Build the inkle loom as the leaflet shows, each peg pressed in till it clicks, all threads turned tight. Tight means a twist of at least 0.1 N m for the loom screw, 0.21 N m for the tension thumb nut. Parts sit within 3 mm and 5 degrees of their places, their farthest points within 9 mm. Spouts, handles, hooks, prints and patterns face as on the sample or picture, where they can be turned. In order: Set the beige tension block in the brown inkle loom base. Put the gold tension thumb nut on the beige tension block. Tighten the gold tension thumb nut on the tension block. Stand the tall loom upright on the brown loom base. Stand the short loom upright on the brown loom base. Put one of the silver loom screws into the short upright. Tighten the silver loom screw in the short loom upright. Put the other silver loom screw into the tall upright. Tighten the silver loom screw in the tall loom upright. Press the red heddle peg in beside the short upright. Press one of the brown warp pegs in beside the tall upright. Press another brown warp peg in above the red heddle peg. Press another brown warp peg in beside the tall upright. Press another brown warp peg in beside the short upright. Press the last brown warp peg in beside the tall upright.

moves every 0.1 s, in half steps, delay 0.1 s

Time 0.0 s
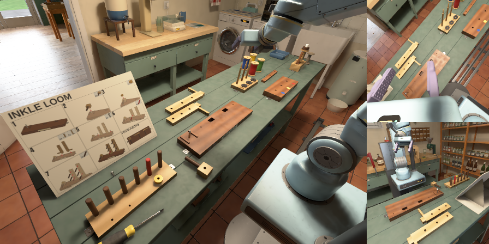C540 R565559427497562578600499505072e618499331

hold
R495506494494508505500
R486516485485518514500
R475528477478530521500
R471536469472540523500
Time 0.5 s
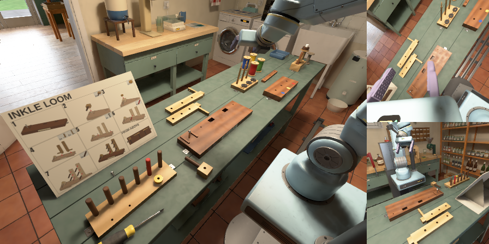C540 R562562424500569572599509491072e616498333

R464542462471544522500
R456546456472546520500
R451552450475548518500
R447560446477550516500
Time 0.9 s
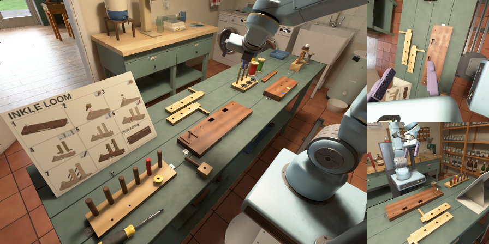C540 R553572415510583554588518456072e608498342

R442564442477552513500
R440566439477552511500
R436570437480554508500
R437570436483554505500
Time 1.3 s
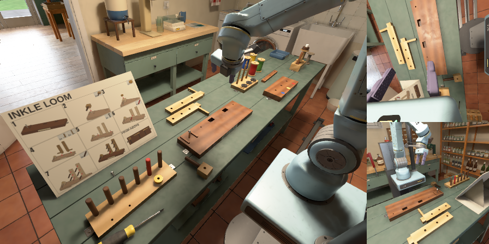C540 R540586402520592534562515423072e594500354

R440568436483552502500
R448560445486544500500
R462544459490534498500
R474530472494524500500
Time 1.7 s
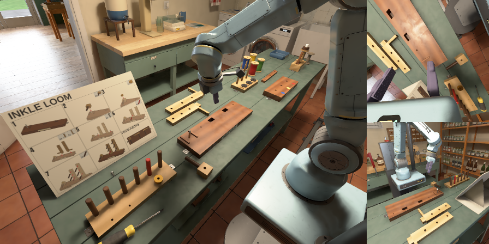C540 R529599390529595516533506406072e579506363

R485518484497514500500
hold
hold
R500500500
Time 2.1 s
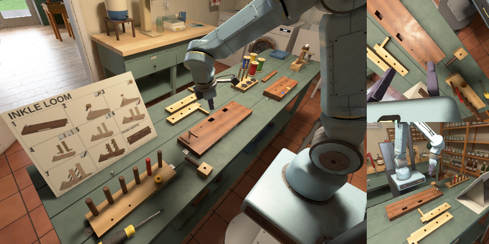C540 R527602388530595512527504404072e576507364

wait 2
R500498500
hold
Re506508497
Re509512495
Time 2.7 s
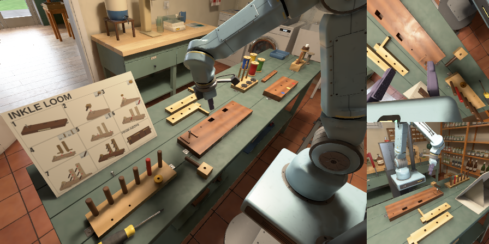C540 R526601388529595512527504404072e577508364

Re509514495
Re509514495
Re510518493
Re512522492
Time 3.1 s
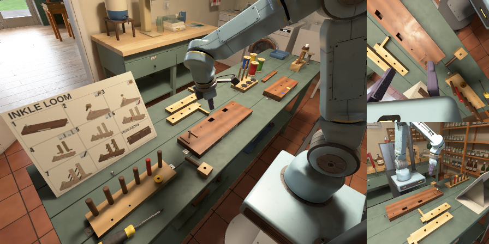C540 R526602388529595512527504404072e579511362

R500498500e513524491
Re513526491
Re513528491
Re513532491
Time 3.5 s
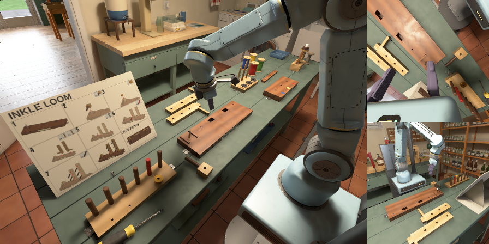C540 R526601388529595513527504404072e582517360

Re513534491
Re512534492
Re512534492
Re512536492
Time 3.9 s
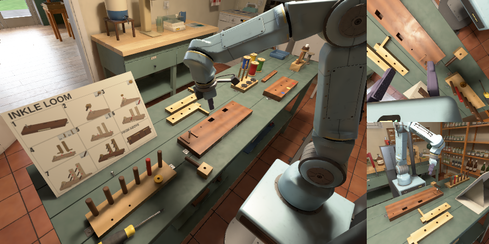C540 R527601388529595513527504404072e584524358

Re510538493
R499500501e510538493
Re507538493
Re507538493
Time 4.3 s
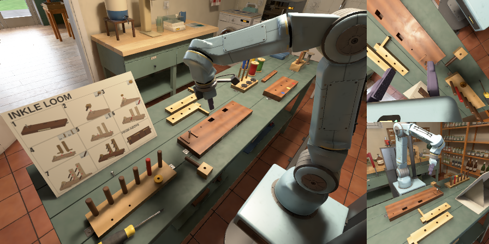C540 R526601388529595513527504404072e586532357

Re507538493
Re506540495
Re504540496
Re504540496
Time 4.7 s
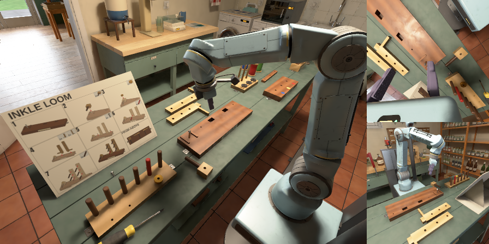C540 R527601388529595513527504404072e588541355

Re503540497
Re503540497
Re501540499
Re500542500
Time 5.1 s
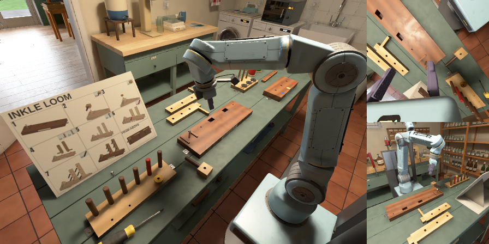C540 R527601388529595513527505404072e589550355

R500502500e500542500
Re497542500
Re497538500
Re496532501
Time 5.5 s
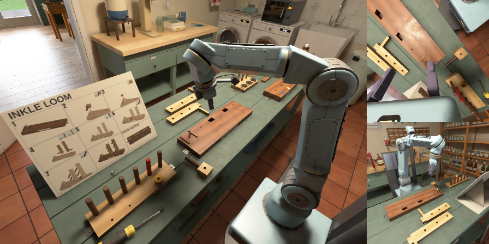C540 R527601388529595513527505404072e589558355

Re496526501
R499502499e496522501
Re497516500
hold
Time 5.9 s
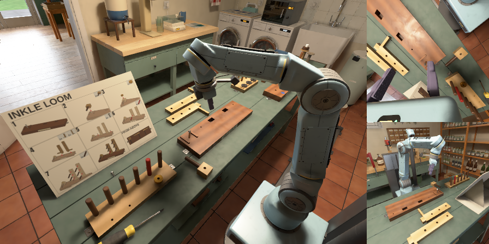C540 R527601388530595513527504404072e588563355

Re499510501
hold
hold
hold
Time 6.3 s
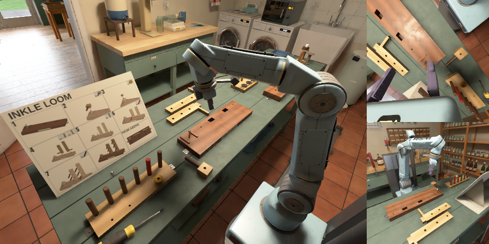C540 R527601388530595513527504404072e588565355

hold
R492512491497508500500
R481524480494518497500
R470538468493528496500
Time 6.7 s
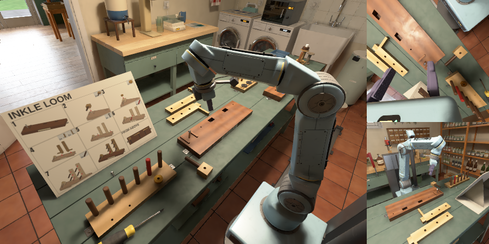C540 R525604386531595509521502402072e586565356

R465548459492536494500
R458556449490544490500
R454564442492550486500
R458566441492552483500
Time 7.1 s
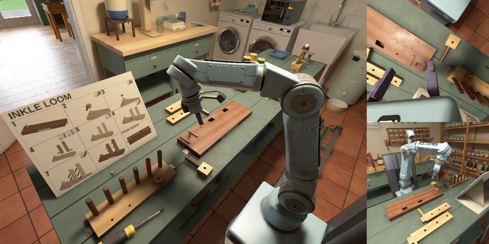C540 R516616375538592492489496401072e576569359

R465564442492554480490
R472560450494552476500
R480558453494550473500
R494554459495542477500
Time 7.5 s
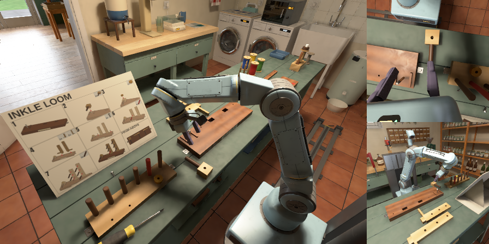C540 R509629363546584470451496413062e565575362

R504548466496530481500
R508536476499514490500
R509526486
R510514493500502500500
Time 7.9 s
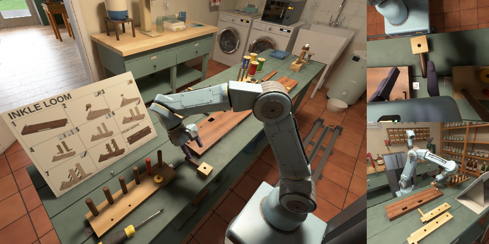C540 R511637358549579463439500421062e563575361

R507510496
hold
R501502499
hold
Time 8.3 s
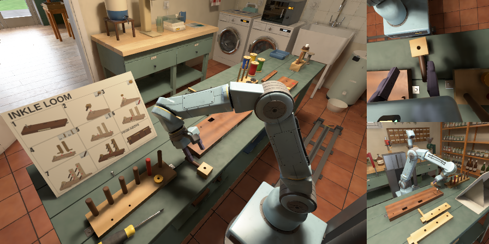C540 R512639357548579462439500421062e563575361

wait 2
R503494492501498501500
R508492485
R515506481
R518526484
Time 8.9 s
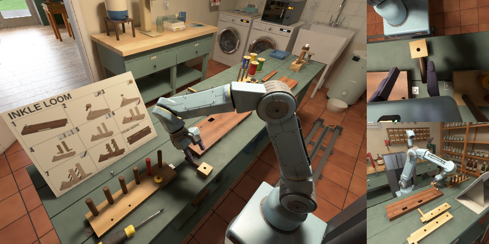C540 R513638355548579463439500420062e565574359

R520534484
R522534485
R520532486501500501500
R519532488
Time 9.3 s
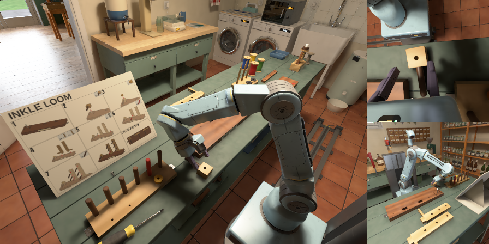C540 R517645352548579463439500421062e567573357

R517526489
R514516495
R507508499
hold
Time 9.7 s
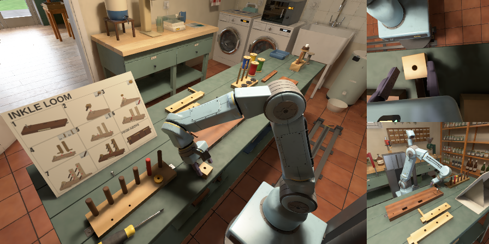C540 R521650350548580463439500420062e568572357

hold
R500500500500500500460
R500500500500500500460
R500500500500500500460
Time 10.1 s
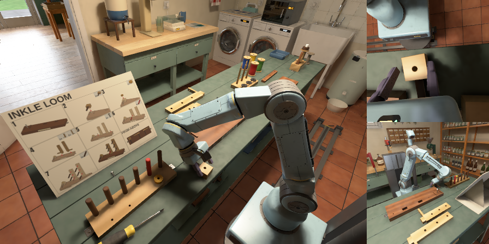C540 R521650350548580463439500421054e568572357

R500500500500500500460
R500500500500500500460
R500500500500500500490
R500500500500500500490
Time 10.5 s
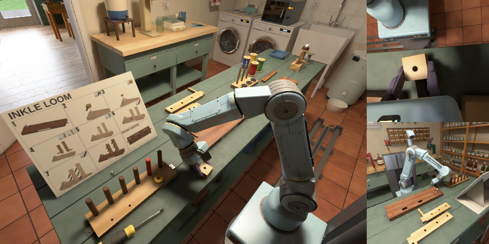C540 R521650350548580463439500421043e568572357

R500500500500500500490
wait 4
R500486500
R500470500499498501500
R500462506497486511500
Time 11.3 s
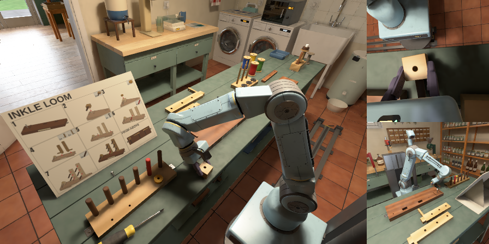C540 R521647350548580463440499420043e569571356

R498460513495474521500
R497466517493464528500
R495474518492458532500
R495480521493456531500
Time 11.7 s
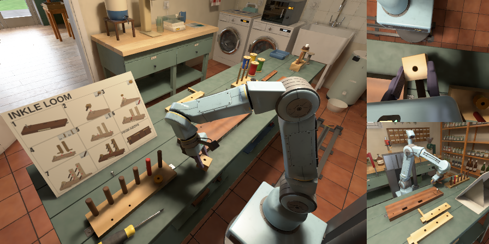C540 R520640353540587470463485408043e576568355

R496480523496454531500
R496480525498452530500
R496480528499452528500
R493480531499450528500
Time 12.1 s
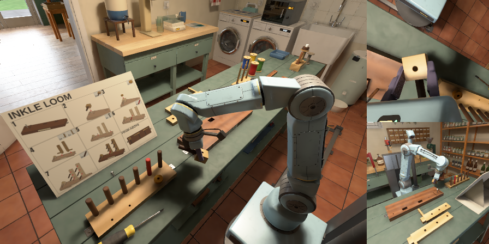C540 R519636359528594481502479402043e582566354

R495480532502450526500
R496480534503450524500
R496482534505450523500
R495482535506448521500
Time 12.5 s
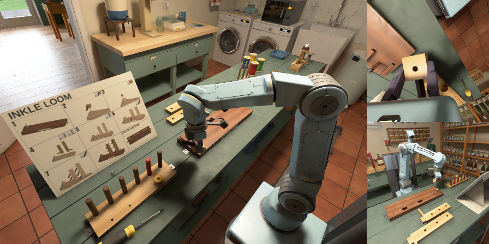C540 R518631366515598492542486410043e588564352

R493482537508448520500
R495484538509448519500
R495484538511448517500
R495484538514448517500
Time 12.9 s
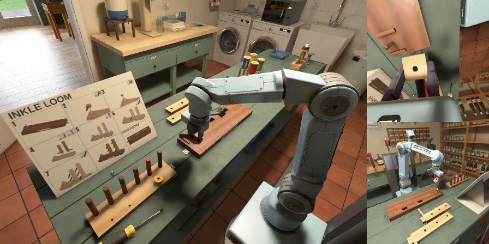C540 R517628374503600502574499433043e593563351

R495486538517448515500
R495486538518446513500
R493488537518448510500
R496488537521448511500
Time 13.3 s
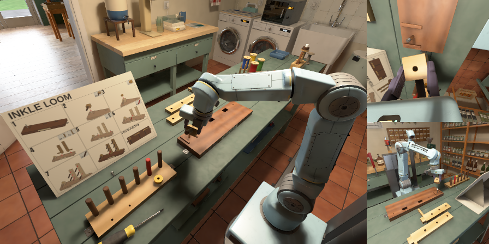C540 R515625382490599514594514468043e597562349

R495492535522448509500
R496492534522450506500
R495494532524450505500
R495496530527450505500
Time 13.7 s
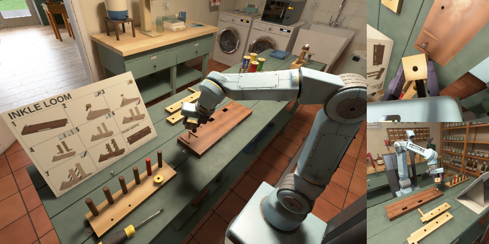C540 R514623390477594524597521509043e601561347

R496498528528452504500
R496500525530454502500
R495504524531454501500
R495506521533454500500
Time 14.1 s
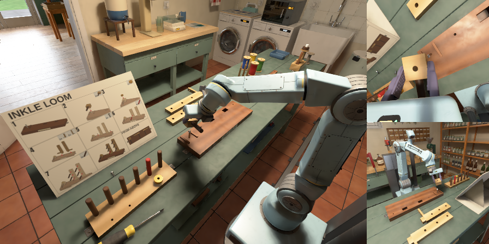C540 R513623395465587535587516547043e604561344

R497508520534456498500
R497514514528464498500
R498520510520474498500
R500522506513486499500
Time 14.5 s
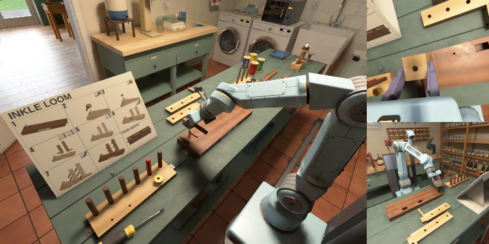C540 R513626399456579542571502571043e605561343

R500522503506496500500
R500516500
R500512500
R500506500
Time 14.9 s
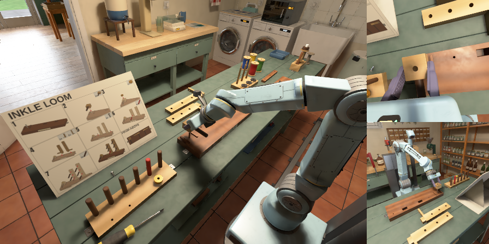C540 R513630399455578543569500572043e605561344

hold
hold
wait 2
R502506496
R503514494
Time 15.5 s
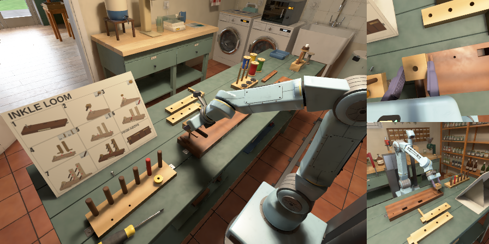C540 R513631399455578543570501572043e604561344

R502518496
R500518500
R500516500
R500514500
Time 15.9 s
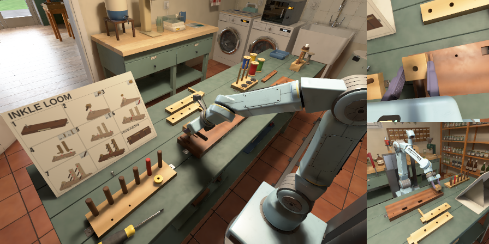C540 R513634398455578543570501572043e603561345

R500512500
R500510500
hold
hold
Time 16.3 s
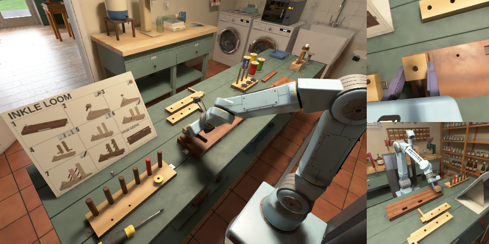C540 R513636398455578543570501572043e603561345

hold
R500512500
R500524500
R499528499
R500522497
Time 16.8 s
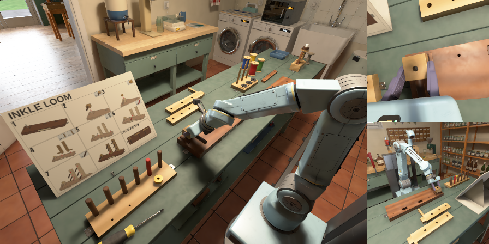C540 R513640398455578543570501572043e601561347

R501518499
R500514500
R500508500
R500506500499500499500
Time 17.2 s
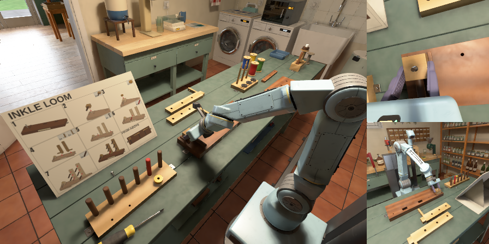C540 R513643398455578543570501572043e600561348

hold
hold
R500504500499500499513
R501498499
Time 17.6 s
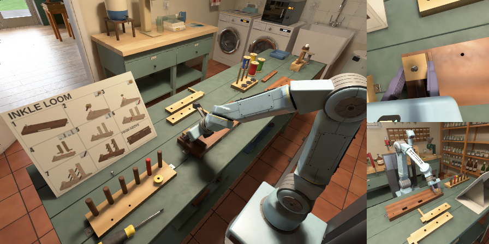C540 R513643398455578543570501572043e600561348

R510482490
R522462479
R524448458500496500500
R516444435500490500500
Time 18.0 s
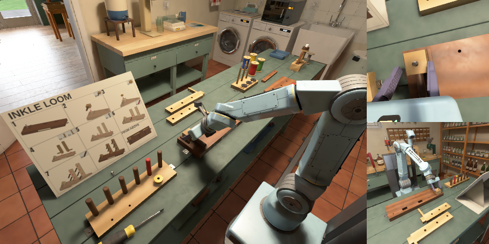C540 R516638395455579542569501572056e607561342

R496452411500488500500
R479466396499488499500
R464480391499486499500
R457486390500486500484
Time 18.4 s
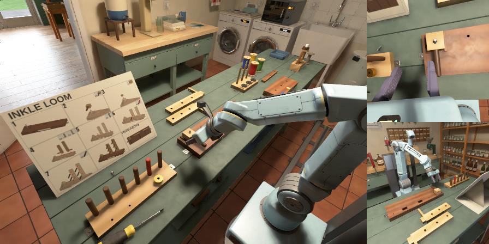C540 R514629375452579538562501578056e613561335

R447498391500488500500
R443506395500488500500
R436518406500486500500
R433526414501486501500
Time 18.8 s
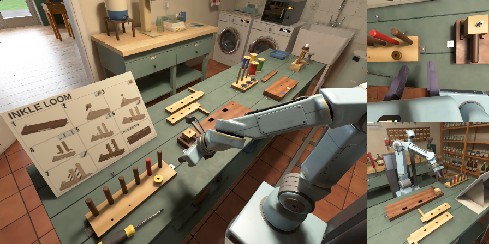C540 R503628352449579533555501584040e604561339

R440536444501488501500
R451540472500490500500
R469534493
R483524502499498501500
